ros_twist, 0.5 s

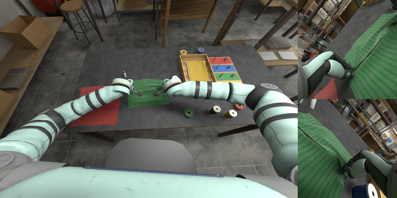R 490 -70 14, 1 0 -100, 100 5 1, 0, tips 13 31 105, 18 39 105, 3 40 105. L 478 130 16, 0 0 -100, -100 -5 0, 0, tips 13 -32 105, 18 -42 105, 3 -37 104. Base. Camera 141 4 583, 44 3 -90, 5 -100 -1

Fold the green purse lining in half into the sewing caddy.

right_twist: {linear: {x: 0.000, y: 0.000, z: 0.037}, angular: {x: 0.00, y: 0.00, z: 0.00}}
right_gripper: {position: 0.000}
right_thumb: {thumb_x: 0.000, thumb_y: 0.000, thumb_z: 0.000}
right_index: {index_x: 0.000, index_y: 0.000, index_z: 0.000}
right_middle: {middle_x: 0.000, middle_y: 0.000, middle_z: 0.000}
left_twist: {linear: {x: 0.000, y: 0.000, z: 0.036}, angular: {x: 0.00, y: 0.00, z: 0.00}}
left_gripper: {position: 0.000}
left_thumb: {thumb_x: 0.000, thumb_y: 0.000, thumb_z: 0.000}
left_index: {index_x: 0.000, index_y: 0.000, index_z: 0.000}
left_middle: {middle_x: 0.000, middle_y: 0.000, middle_z: 0.000}
cmd_vel: {linear: {x: 0.000, y: 0.000}, angular: {z: 0.000}}
